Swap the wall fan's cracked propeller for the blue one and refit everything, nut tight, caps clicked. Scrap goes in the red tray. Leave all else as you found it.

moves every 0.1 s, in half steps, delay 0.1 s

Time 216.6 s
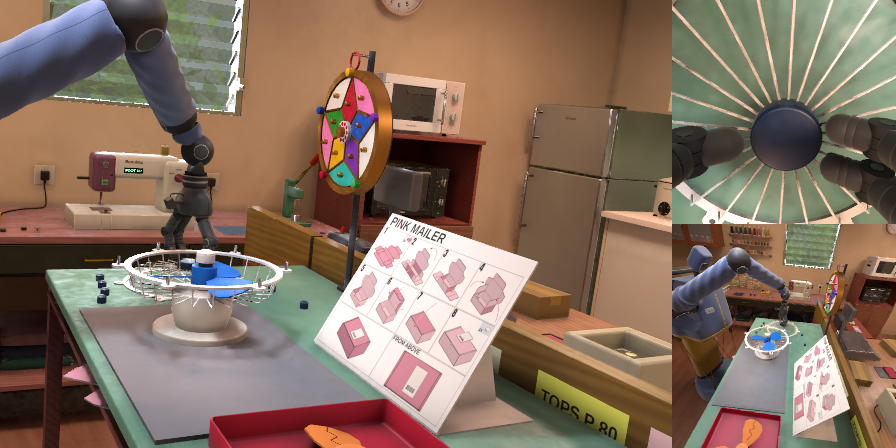C510 R423607684500600500424500565054t500461663i515537665m485537665e408476582

R498508500t500506495m500495495
R498506500t500505496i500495496
R498504502i500496499m500501500
Rt500496504i500499500m500499500
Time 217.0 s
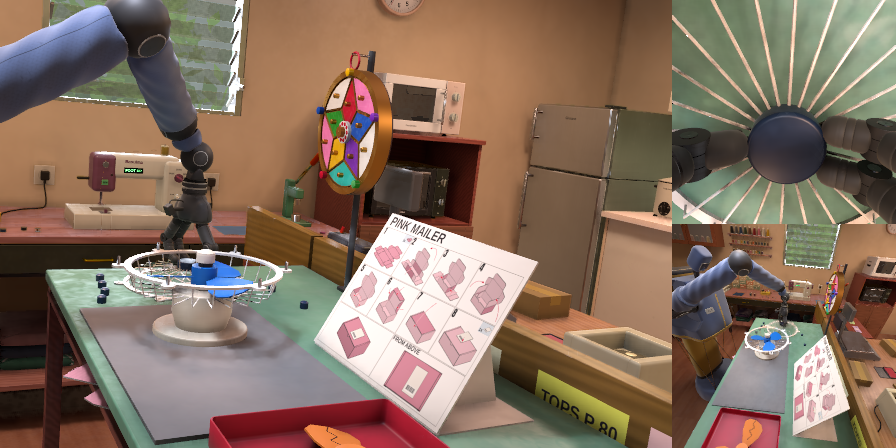C510 R423610684500600500424500565046t500465659i515533660m485533660e409478583

Rt500500503i500497499m500497499
Rt500505501i500495498m500494498
Rt500508499i500493497m500493497
hold
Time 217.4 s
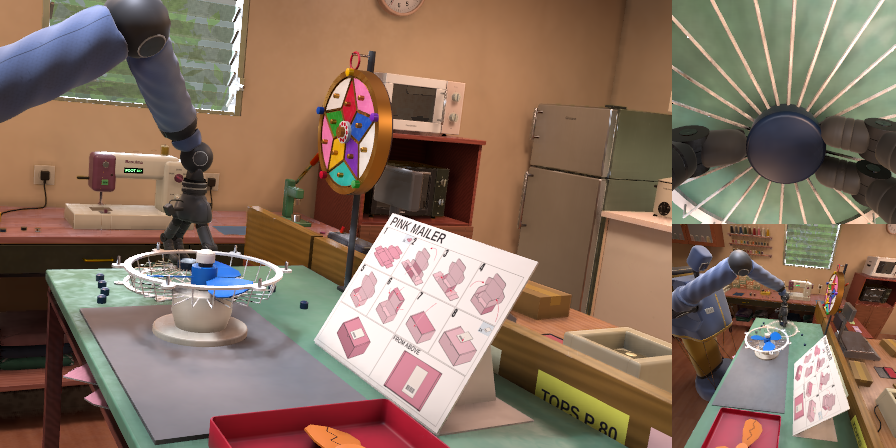C510 R423610684500600500424500565046t500465661i515532660m485532660e409478583

R498502500t500507497i500492498m500492498
Rt500508495i500490498m500490498
R498500500
R500488500i500491498m500491498e496494498
R500472500e490482497
